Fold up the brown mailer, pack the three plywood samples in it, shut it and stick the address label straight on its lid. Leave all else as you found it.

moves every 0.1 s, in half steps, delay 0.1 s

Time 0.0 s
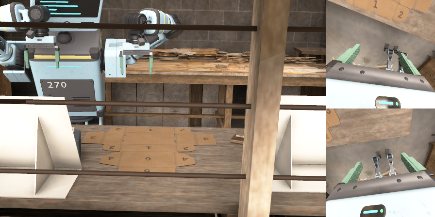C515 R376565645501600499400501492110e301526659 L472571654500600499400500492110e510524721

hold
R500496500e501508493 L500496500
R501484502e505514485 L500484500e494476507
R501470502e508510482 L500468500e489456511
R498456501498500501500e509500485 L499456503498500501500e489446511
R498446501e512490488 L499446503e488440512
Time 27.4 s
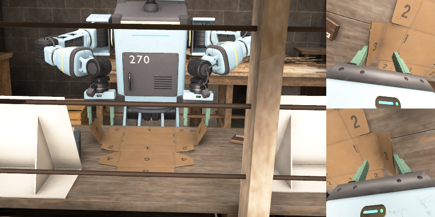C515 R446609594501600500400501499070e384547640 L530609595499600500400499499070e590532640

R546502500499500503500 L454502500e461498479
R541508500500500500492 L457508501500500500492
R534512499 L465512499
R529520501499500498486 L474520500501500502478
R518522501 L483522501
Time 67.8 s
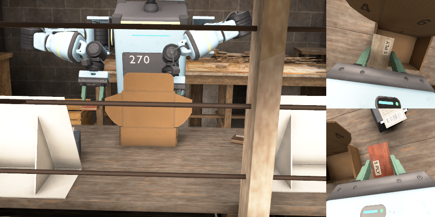C515 R434592599499586450400500502053e364535654 L500597595499594466400500504054e566519632

L425562486
L480582482
L510582483499500503500e493548494
L514564488
R500500500 L508544494
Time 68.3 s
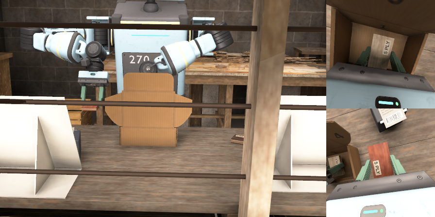C515 R434593599499586450400500502053e364535654 L487615591499594466400500502054e555532629

L506534498
L502520499
L502508499500500500515
hold
hold
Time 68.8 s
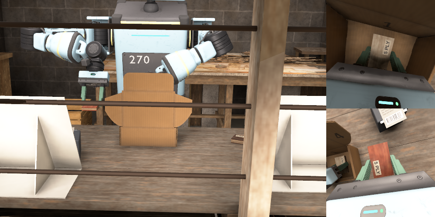C515 R434592599499586450400500502053e364535654 L488621591499594466400500502068e555535629

hold
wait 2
L498480501
L495456504
L487424510e502450504
R504500500 L489404515500498500512e502438506
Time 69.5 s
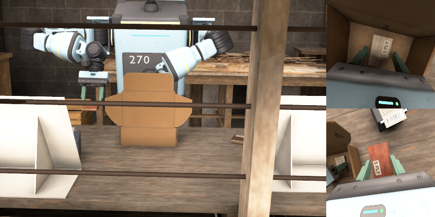C515 R434593599499586450400500502053e364535654 L488615591499594466400500502069e555529629

R522500500 L527412513500484500500e531440511
R547502498 L578440506502468499500e558454515
R586502494e566498444 L614464498500460500500
R617506495e596500430 L628486495500456500500
R631508491500500500500e616506430 L631498493500454500500
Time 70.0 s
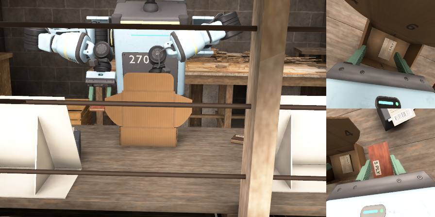C515 R448593598498587450400500502053e378535642 L505597593507594466402499478081e572518634

R632514490e624514440 L631506493501454497500
R633520486e627518451 L631508491501456497500
R625530483 L631514493500456500500
R594556481 L631520493500454500500
R555578481 L627524493500456500500
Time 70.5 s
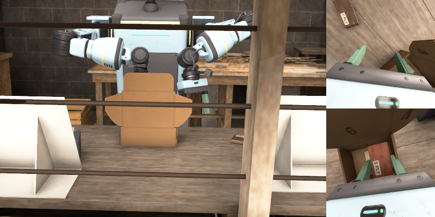C515 R483599594498587450400499503053e411541631 L541599591520594473421499439081e593520643

R524578486 L622526492499458498500e553516534
R509560490 L616528493501460497500e540512529
R504546494 L602526495501464497500e532514524
R500532496 L583522496500470500500e525516518
R500518500 L555518497500480500500e519516514
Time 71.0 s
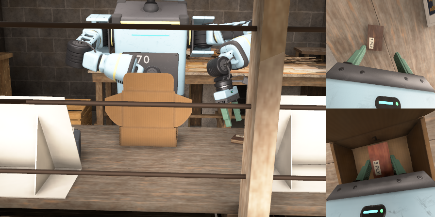C515 R489617591499587450400500502053e417550631 L573606589529594483449500414081e604524651

R500504500500500500515 L532510498500490500500e512516508
L514502498499496498500
hold
hold
hold
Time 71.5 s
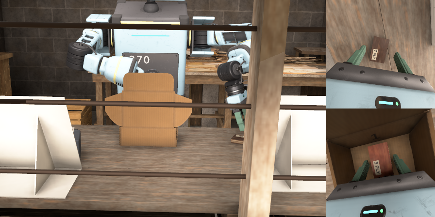C515 R489618591499587450400500502068e417551631 L579608588531594485456500410081e606526652

hold
R496478502 L498516501
R493452503 L498534501
R482418510 L499548503
R466396516502500499467 L498550501498500501482
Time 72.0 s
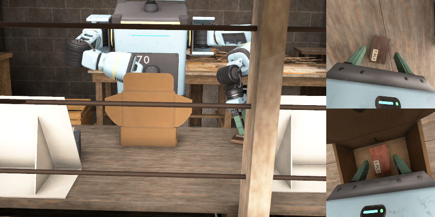C515 R487608592499587450400500502068e413545630 L579615589531594485456500410081e605530651

R434402512515500500500 L498544501
R400422505530500500500 L498532501500500500472
R383432499537500500500 L500518500
R382436497537500500500 L500508500
R384438496537500500500
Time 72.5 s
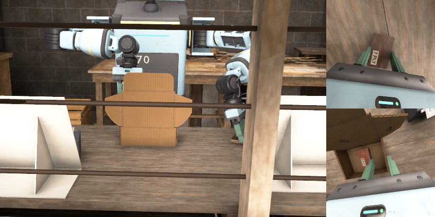C515 R461585594499596472400500502035e390532636 L579621589531594484456500410054e604533650

R387436495536500498500
R401444496532502500500
R419454499526502500500
R447468498518500501500
R468480496511500500500
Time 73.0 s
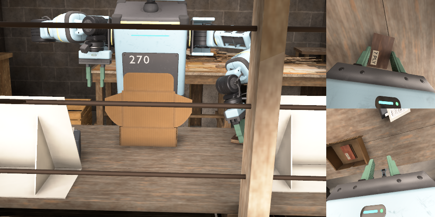C515 R437571593500600498400500502035e378527643 L579621589531594484456500410054e604533650

R486492497504500500500
hold
hold
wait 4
R501500497
hold
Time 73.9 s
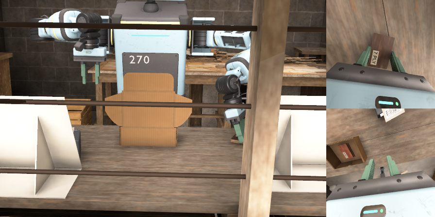C515 R435570593500600500400500502035e378526643 L578621589531594484456500410054e604533649

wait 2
L500488500
L494464502501502502500e505476507
L467434503501512502500e500460504
L431422511500524500500e493460499
L398434516500536500500e479464487
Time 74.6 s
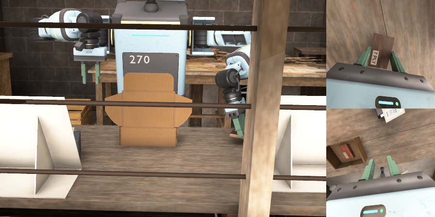C515 R435570593500600500400500502035e378526643 L573611589529594482450499413054e604526650

L380450518500542500500e463468474
L372458514502546499500e452470468
L369466513502546499500e444476465
L368470511501548502500e437482463
L366478510501550502500e430490462
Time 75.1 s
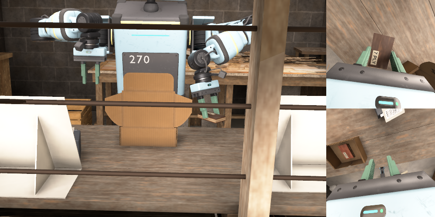C515 R435570593500600500400500502035e378526643 L539598594520594472419500441054e590519641

L364486507500550500500e424496462
L363492503500548500500e414498464
L364506500501548502500e411506468
L370518495501548502500e412516471
L393544488501540502500e423534476
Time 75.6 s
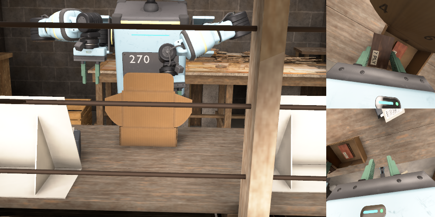C515 R435570593500600500400500502035e378526643 L502597595505594466401500485054e566520632

L427562481499526503500
L466566480498514501500
L496562484
L504548490
L502532495
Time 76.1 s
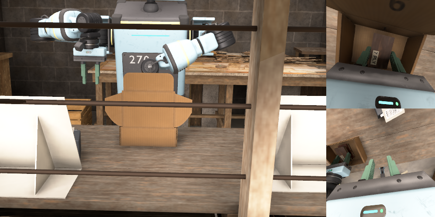C515 R435570593500600500400500502035e378526643 L488612591499594466400500502054e557531629

L501516497
L503510501501500502515
L503510501503500501500
hold
hold
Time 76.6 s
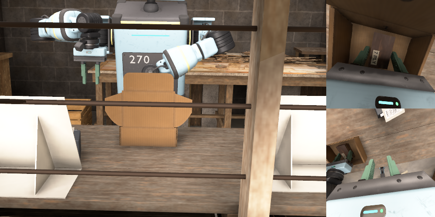C515 R435570593500600500400500502035e378526643 L488616591499594466400500502069e556533629

hold
hold
hold
hold
R503498497502508499500 L501482502e501482502
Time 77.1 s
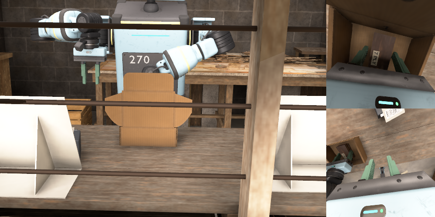C515 R435570593500600500400500502035e378526643 L488616591499594466400500502069e557533629

R508494492504520498500 L500458504e505468502
R514490486507538495500 L503426512500502500500e518452506
R519488479508554492500 L511406521500508500467e532442510
R523482473510564492500 L532392508500530500500e563436521
R525488472511568491500 L554400495504554498500e590452530
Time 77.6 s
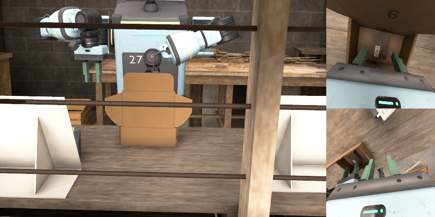C515 R439567588507600506409504542035e383525640 L492594594495594466401500513051e565519632

R527492471510566492500 L563408485504564500500e594466534
R526500474510562494500 L563418480504566500500e584480535
R522500476510560492500 L557424476502566499500
R522504476508558492500 L554436473502568499500
R523510477508556492500 L552452470504568498500e536538509
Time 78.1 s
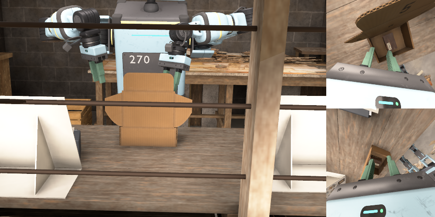C515 R446566581519598508449503586035e390526637 L508572588477595477427499569036e586515640

R525512477508556492500 L552464463504570498500e520564496
R524516475508556494500 L551480457504574498500e499570487
R521520478508552494500 L545504453502572499500e479558481
R519522483506546493488 L538522452502570499500
R516532491505528496500 L523538462502554499500
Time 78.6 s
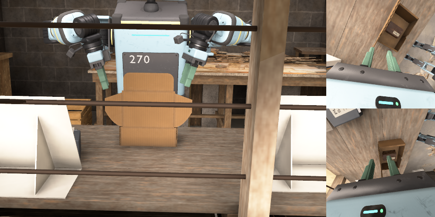C515 R453571575529596503498497600030e393529635 L522569576470595499486496599036e585530637

R513536495502510499500 L507542475500534500488
R514542498 L495548489499516498500
R514542503500500500490 L488550498499506498485
R512532502 L487540501
R507522501 L489528500
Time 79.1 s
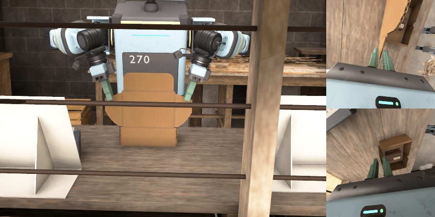C515 R456581574529596503502496600013e394534634 L521581573470595505503496600014e580536635

R504510500 L494514500
hold
R500500500
hold
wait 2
R498500501e494492502
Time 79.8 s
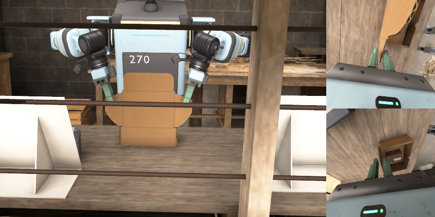C515 R457583574529596503502496600013e395535634 L520583573471595504503496600014e579537635

hold
hold
hold
hold
hold
R501500502500500500486 L500502500500500500486
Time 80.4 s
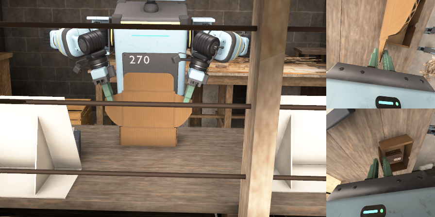C515 R456583575529596503502496600013e394534634 L520583573471595504503496600014e579537634

hold
L500500500
hold
R499500503498508501500 L500500504498490501500
R498500512494526500500 L499500513496472500500e532492515
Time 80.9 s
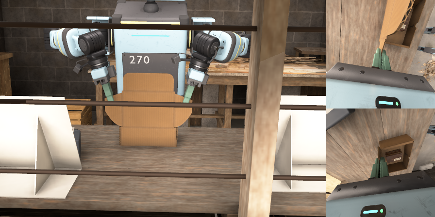C515 R457583575529596501505497600001e393533635 L520583573470595503500497600002e580538635

R499500518494546500500 L496500521493452499500
R502500521496564502500 L495500524497434499500
R509500522499576503500 L492500523499424498500
R513500521501580502500 L489500520502420499500
R516500517501582502500 L484500520502418499500e503482501
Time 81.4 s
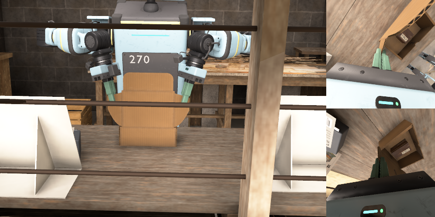C515 R458583581524595482561500579001e385530639 L518583579476595483442500581002e590536639

R520498516501582502500 L482500518502418499500e489478494
R521500515498582501500 L479500517500420500500
R523502514494582500500 L478502516496420500500
R522504517487576499500 L479506517490424502500
R521506519480568498500 L480508519483432505500
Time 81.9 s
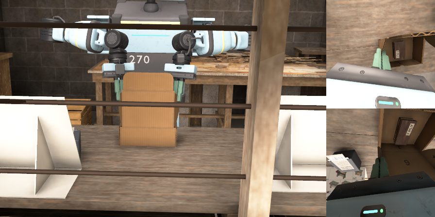C515 R464583585505594466599500516001e392526636 L512583584494594466402501519002e585532637

R517510521474556496500 L484512524476446506500
R510516524467536494500 L489516526470464506500e495506498
R505520528462520496500 L494522528466478506500e505512502
R502524530459510500500 L500528530463490505500e510524504
R501530528457502501500 L504532531460500502500e510532504
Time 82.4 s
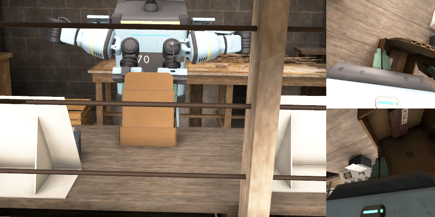C515 R467588593496579438599494486001e395528635 L510588591502578437401495489002e584535637

R499532524458496502500 L505536528462508496500e509534505
R497532519463494505500 L507536523466514492500e507534506
R497530514469492509500 L508534518473518487500e507526506
R498524510477492507500 L507528512481516486500
R500512504492496506500 L505516507494510492500
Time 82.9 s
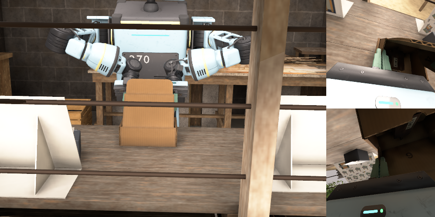C515 R466595598498552415600495494001e398536633 L511595597498551414400501503002e585543638

R500506500501500502518
L501508502506500500500
hold
hold
R500494504501498502500
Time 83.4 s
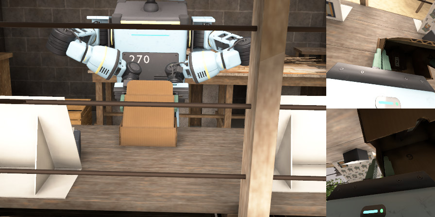C515 R466596598497552415600496494019e399536633 L511595597497550413400502504002e586544638

R500486520502496504500
R496478532507496497514e483480505
R493476535522494476500e439476521
R488478533536492452500e392484547
R479484528547494437500e361496573
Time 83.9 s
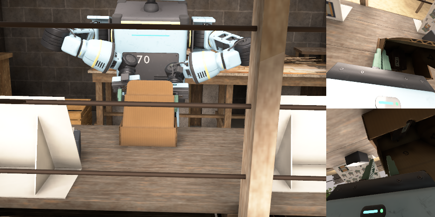C515 R465591606512564424598479498033e386532638 L512595597497550413400502504002e586544638

R475488523552494428500e358504596
R476492521555494425500e373510605
R479488517551494429500e402506597
R485490511537496448500e444498564
R490490502524496464500e470490538
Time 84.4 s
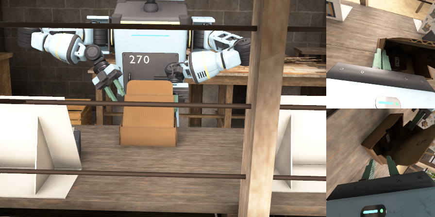C515 R459588612559569457569430481033e357533662 L511595597497550413400502504002e586544638

R493494503522496469500e479492528
R493496503523498471500
R494494502523498471500e488514518
R498492501522498469500e487540521
R500490500524498468500e489558520
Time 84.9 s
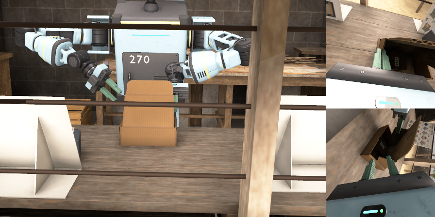C515 R457585612578556472547418466033e352536668 L511595597497550413400502504002e586544638

R501488497524496468500e491562519
R502488499524496468500
R505482496526496463500
R514476488535496453500
R522470480538496445500
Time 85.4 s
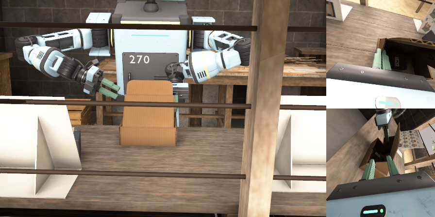C515 R458581610594532486519418445033e353552671 L511595597497550413400502504002e586544638

R528470478534498451500
R535476481526498463492
R545486488513498479500
R549498493504500494486
R542502496502500499500
